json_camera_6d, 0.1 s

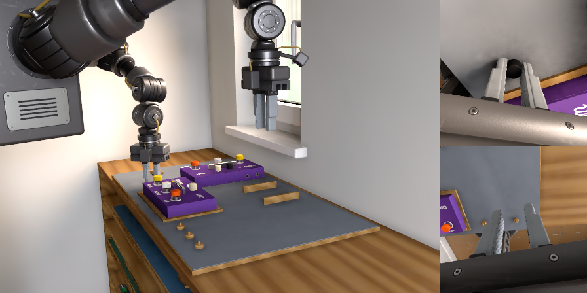R 97 -48 970, 4 98 20, 51 16 -85, 28. L -209 112 1406, 4 98 21, 97 1 -23, 19. Base. Camera 420, -4 -98 -21
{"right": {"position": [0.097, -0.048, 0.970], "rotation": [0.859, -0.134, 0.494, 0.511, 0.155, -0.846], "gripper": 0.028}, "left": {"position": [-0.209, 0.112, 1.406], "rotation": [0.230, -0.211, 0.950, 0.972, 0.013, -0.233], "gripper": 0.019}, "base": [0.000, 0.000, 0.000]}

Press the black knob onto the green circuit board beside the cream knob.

{"right": {"position": [0.097, -0.048, 0.970], "rotation": [0.859, -0.134, 0.494, 0.511, 0.156, -0.845], "gripper": 0.028}, "left": {"position": [-0.208, 0.089, 1.398], "rotation": [0.276, -0.211, 0.938, 0.960, 0.023, -0.278], "gripper": 0.000}, "base": [0.000, 0.000, 0.000]}
